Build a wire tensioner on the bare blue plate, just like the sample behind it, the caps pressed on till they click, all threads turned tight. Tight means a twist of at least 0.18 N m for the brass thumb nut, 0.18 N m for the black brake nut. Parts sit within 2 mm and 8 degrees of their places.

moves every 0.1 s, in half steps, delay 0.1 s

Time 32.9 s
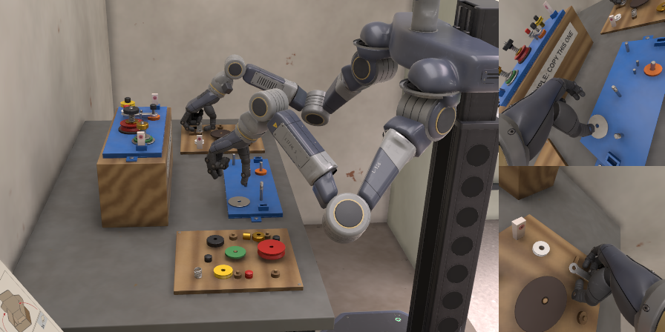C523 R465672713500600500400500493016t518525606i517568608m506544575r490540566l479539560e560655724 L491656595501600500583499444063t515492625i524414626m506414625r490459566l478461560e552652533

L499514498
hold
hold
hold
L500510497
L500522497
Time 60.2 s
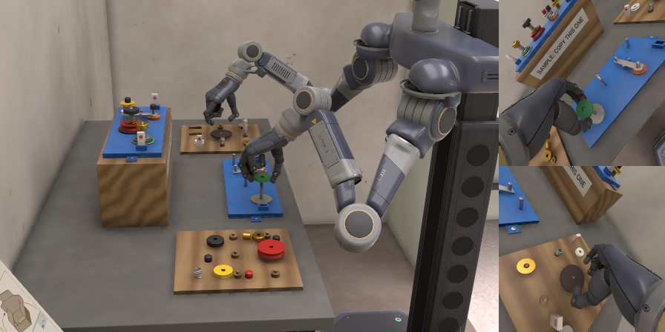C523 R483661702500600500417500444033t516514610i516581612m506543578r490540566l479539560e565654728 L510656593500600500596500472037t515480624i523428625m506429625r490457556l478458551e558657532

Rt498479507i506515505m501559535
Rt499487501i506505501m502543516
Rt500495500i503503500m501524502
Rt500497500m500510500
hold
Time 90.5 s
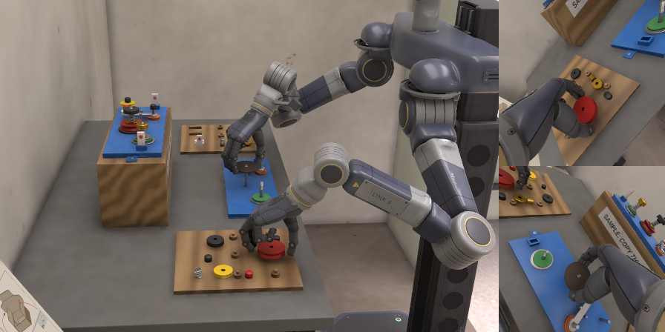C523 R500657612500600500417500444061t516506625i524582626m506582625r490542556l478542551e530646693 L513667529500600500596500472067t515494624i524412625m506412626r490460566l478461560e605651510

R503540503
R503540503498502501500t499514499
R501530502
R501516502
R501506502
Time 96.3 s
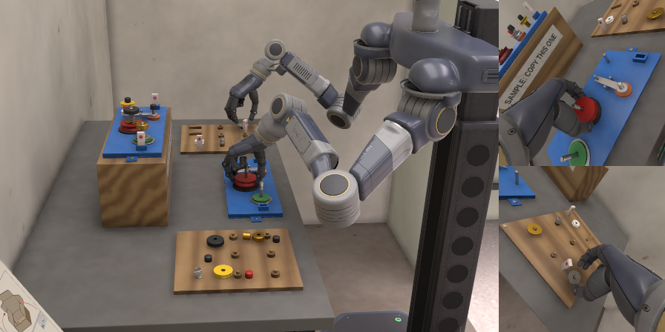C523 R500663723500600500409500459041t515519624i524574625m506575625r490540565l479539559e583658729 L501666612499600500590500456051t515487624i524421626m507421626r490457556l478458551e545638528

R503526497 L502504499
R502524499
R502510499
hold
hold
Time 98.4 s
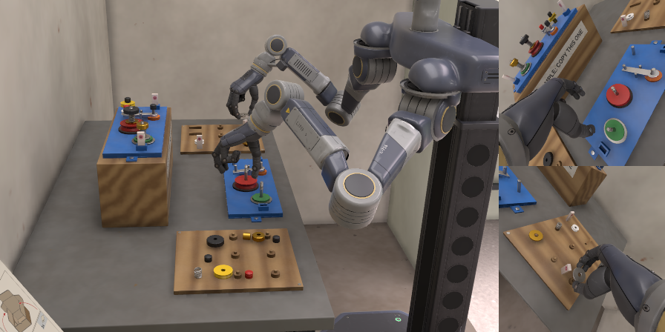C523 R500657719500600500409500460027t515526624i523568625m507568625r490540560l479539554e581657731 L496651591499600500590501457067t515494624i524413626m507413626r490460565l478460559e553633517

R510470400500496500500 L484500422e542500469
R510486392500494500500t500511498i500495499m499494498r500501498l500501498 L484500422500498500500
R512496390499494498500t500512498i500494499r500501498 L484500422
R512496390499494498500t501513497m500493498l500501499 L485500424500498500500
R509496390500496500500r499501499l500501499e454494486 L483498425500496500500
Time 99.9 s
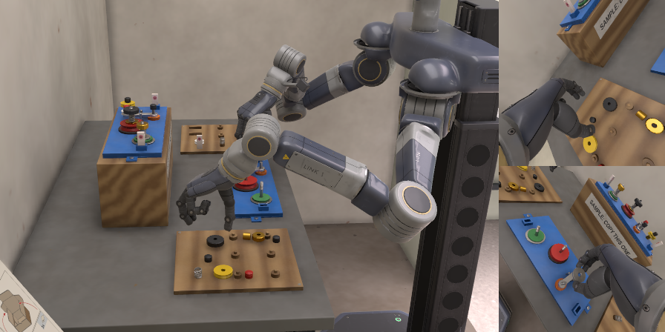C523 R507650630501600500414501448027t515526624i524568625m506568626r490543556l478542551e536646708 L480651527500600501593500462067t515494624i524413626m507413626r490460566l479461559e573633505

R512496393498494501500i498493498e453470420 L488502442499496498500
R510498400498494501500 L488506452498498501500
R509498408498494501500 L491514455
R509504421 L493524464
R507510434 L495532475
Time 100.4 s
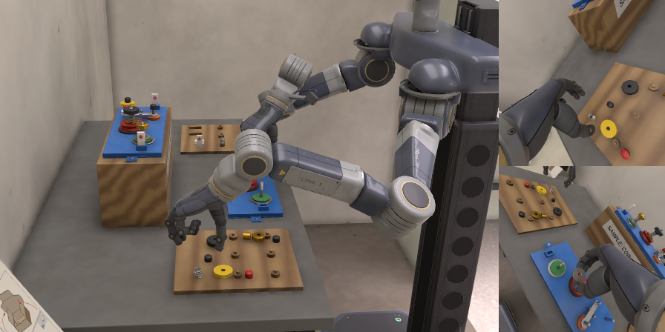C523 R509650601500600500417500444027t515526624i523568625m506567625r490543556l478542551e524639685 L477654512500600500593500464067t515494624i524413626m507413626r490460566l479461559e572630504

R505522456 L498530488
R504530480e504508492 L500522497
R503520495 L503512503
hold
hold
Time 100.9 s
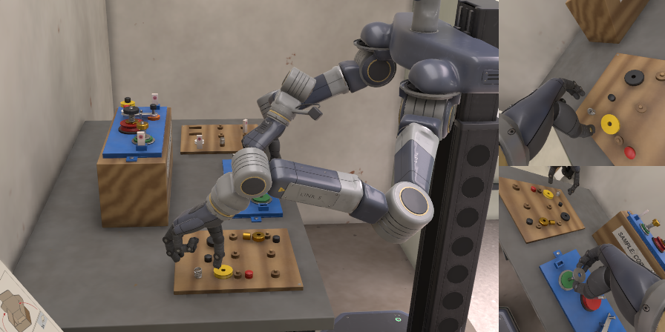C523 R510655593500600500417500444027t515526624i523568625m506567625r490543556l478542551e524639677 L476661509500600500593500464067t515494624i524413626m507413626r490460566l479461559e572633505

hold
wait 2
R502500506 L501496504
hold
L501496504
hold
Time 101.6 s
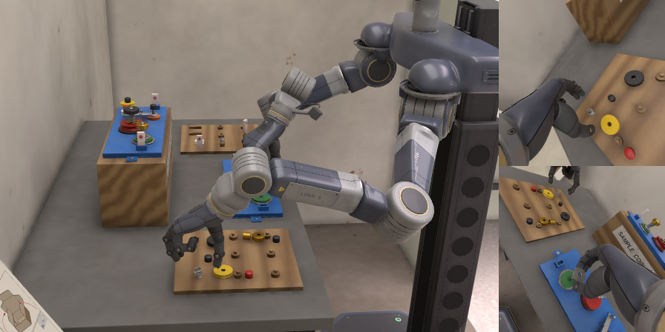C523 R510655593500600500417500444027t515526624i523568625m506567625r490543556l478542551e524639678 L476661509500600500593500464067t515494624i524413626m507413626r490460566l479461559e572633505

L503498503
Lt500496500i499502500m500503500
R503502503 Lt500488500i499510500m500512500
R503508503 L501500502t500488500i500510500m500512500
R501510504 L501502502t500489500i500511500m500512500
R500508503 L503502503t500490500i500512500m500511500
L503502503t500491500i500506500m500506500
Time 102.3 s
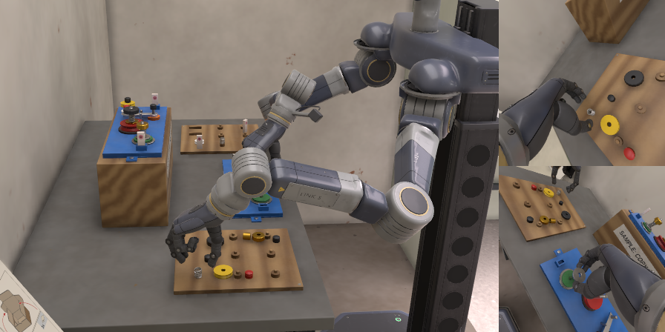C523 R510657593500600500417500444027t515526624i523568625m506567625r490543556l478542551e524640678 L476661509500600500593500464043t515482624i524424626m507425626r490460566l479461559e572633506

R502502499 Lt500497500i500506500m500504500
R503500500 L501500502t500501500
R505500503 L501502502t500497499i500505499m500504499l500500499
Lt500498500i500501500m500501500l500501500
R500500503 L504502502i500499500
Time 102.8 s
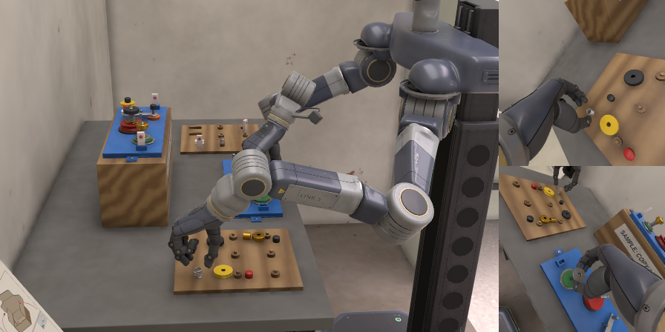C523 R510658593500600500417500444027t515526624i523568625m506567625r490543556l478542551e525641678 L476662509500600500593500464027t515475624i524434626m507434625r490460566l478461559e572634506

hold
R501500502 L503500503m500499500
L501500502
L501502502
L503506503e502498499
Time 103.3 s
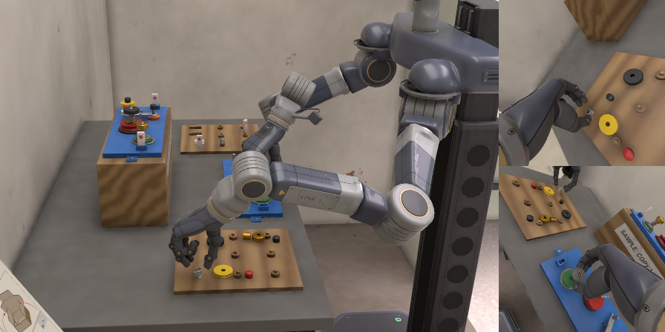C523 R510658593500600500417500444027t515526624i523568625m506567625r490543556l478542551e525641678 L476663509500600500593500464026t515474625i524433626m507433626r490460566l478461559e573634506

L503510503
L501518502
L501526502
L501518502
hold
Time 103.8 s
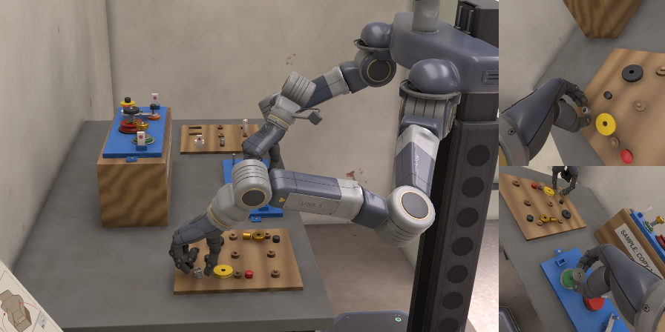C523 R510658593500600500417500444027t515526624i523568625m506567625r490543556l478542551e525641678 L476667509500600500593500464026t515474625i524433626m507433626r490460566l478461559e573636506

hold
L504498502
hold
R503504503
R503512503501500502500
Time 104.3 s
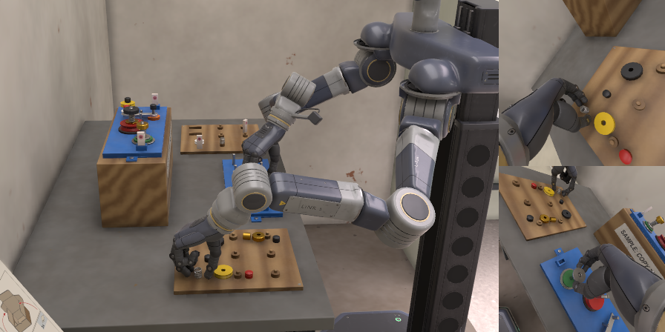C523 R510658593500600500417500444027t515526624i523568625m506567625r490543556l478542551e525641678 L476668509500600500593500464026t515474625i524433626m507433626r490460566l478461559e574637506

R504524502
R503536500
R501532502
R503520503
R503508503
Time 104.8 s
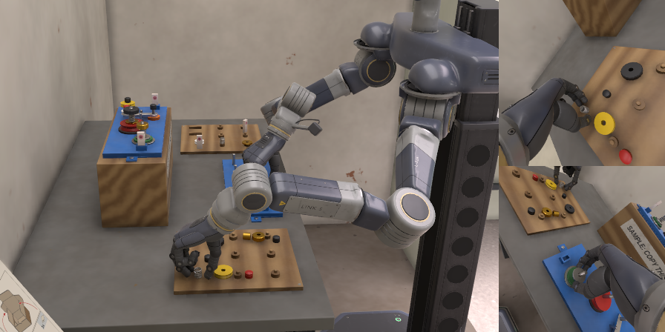C523 R510664593500600501417500444027t515526624i523568625m506567625r490543556l478542551e527645680 L476668509500600500593500464026t515474625i524433626m507433626r490460566l478461559e574637506

hold
hold
R501500502t501507499i500497500m500496499 Lt500494500i500506500m500506500
Rt500501500i500499500m500499500
Rt500499500i500501500m500501500 Lt500495500i500507500m500506500
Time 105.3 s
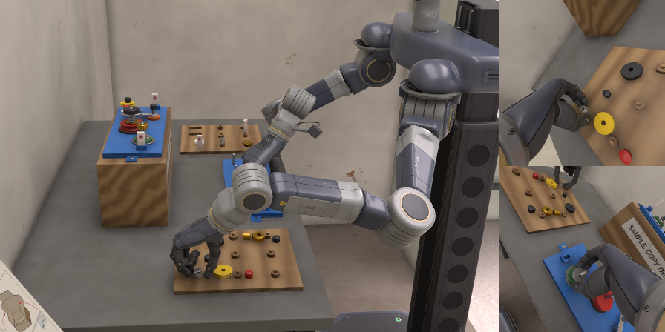C523 R510666593499600500417500444027t515526625i524568625m506567625r490543556l478542551e527646680 L476668509500600500593500464023t515472625i524434626m507435626r490460566l478461559e574637506

R503496503t500498500i500503500m500503500 Lt500495500i500507500m500506500
R503488503t500497500i500504500m500505500 Lt500495500i500507500m500506500
R501476504t500493500i500507500m500508500r500499502l500499501 Lt500497500i500507500m500506500
R498460513t500492500i500507500m500509500r500498504l500499504e487476503 Lt500496499i499503499m499502499
R491448526m500506500r501497505l500499503 L501498502t500490496i499504497m499504497r500499498l501499498
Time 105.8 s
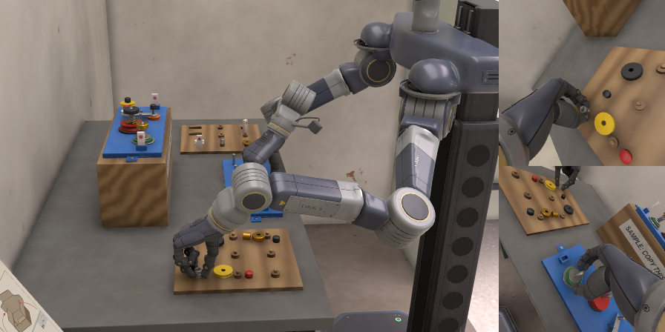C523 R510662594500600500417500444040t515519625i524575625m506575625r490542557l478541552e527644680 L476668509500600500593500464009t515467625i524444627m507443627r490460566l478461559e574637506

R476454555500502500500m500502500r500499506l501499505 L501488502t501485495i498505497m499505496r500500497
R465470582500504500500i500501500 L502474506m500506497r500500497l501499497
R460486595499506498500r500501503l500500503 L508462519r500500497
R460496595499506498500r500500502l500500502e525510576 L516458534i499506498r500500497l500500498
R461498593500506500500r500500502e529508575 L525462557r500500497l500500498
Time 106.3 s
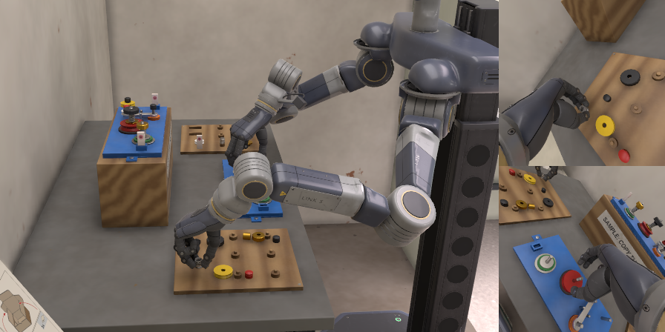C523 R501654612500600500415500447048t515515625i524578625m506578625r490541564l478540558e527642692 L477662512500600500593500464007t515465624i523444626m506443626r490460562l479460556e574635506

R460498595 L533470582502502499500
R458500593500504500500 L539478595502504499500r500499497l500499498e514506498
R457500594500506500500l501499501 L540482597500504500500e512506498
R460500595500506500500 L540484597500504500500l500499498e506508500
R460498595 L539486595r499499498l500499498e498506504
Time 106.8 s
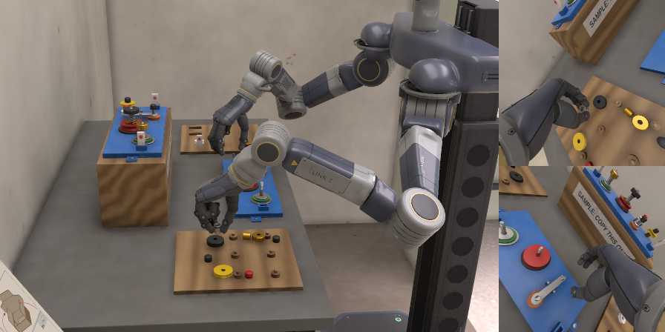C523 R490654638500600500413500451048t515515625i524578625m506578625r490541566l479539559e537645710 L487656535500600500592500462007t515465624i524444626m506443626r490459558l479459553e578636505

R458498593500504500500 L541486594502502499500e491504505
R458500593500506500500 L542484596502504499500e484500506
R460500595501506502500 L540484597500504500500r500498499e477496507
R458498593501506502500 L539484595500504500500e468494509
R460498592500506500500 L539484595e461492512
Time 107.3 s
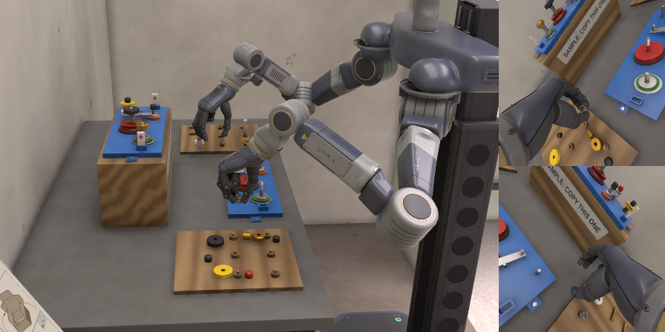C523 R478654664500600500411500455048t515515625i524578625m506578625r490541566l479539560e547646721 L497652561500600500591500459007t515465624i524444626m506443626r490457556l478458551e575637506

R462500588500506500500 L539486593500504500500e453488516
R465506577500506500500 L538486588e450486519
R472514563 L536490582502504499500e447484524
R479526549501502502500 L531496573
R486540539 L526504562
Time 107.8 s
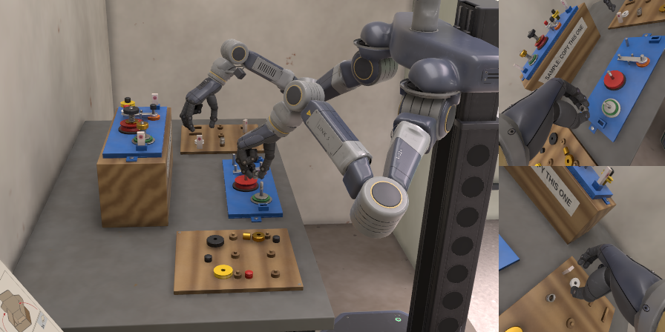C523 R468656685500600499409500459048t515515625i524578625m506578625r490541566l479539560e550644726 L507649586500600500590500456007t515465624i524444626m506443626r490457556l478458551e563633510

R493542522 L518516540
R498538507 L511526519
R502520499 L505518506
R502504499 L503506500
hold
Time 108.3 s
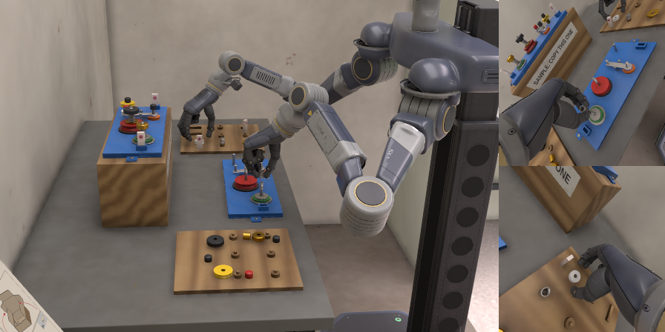C523 R466665689500600500409500460048t515515625i524578625m506578625r490541566l479539560e554649725 L510653593500600500590500456007t515465624i524444626m506443626r490457556l478458551e558635515

R503500500
hold
hold
R503498497 L503500497
R502498496 L502500496
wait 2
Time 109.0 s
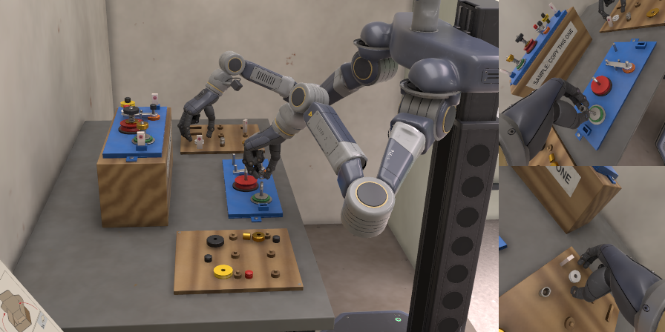C523 R466665689500600500409500460048t515515625i524578625m506578625r490541566l479539560e554649725 L510653593500600500590500456007t515465624i524444626m506443626r490457556l478458551e558636514

hold
Ri499502500m500499500
Rt500494501i498508502m499491497
Rt500484501i495517501m499474480
Rt501477499i495519499m499469461
Rt501480497i494518496m500479457
Ri496511497
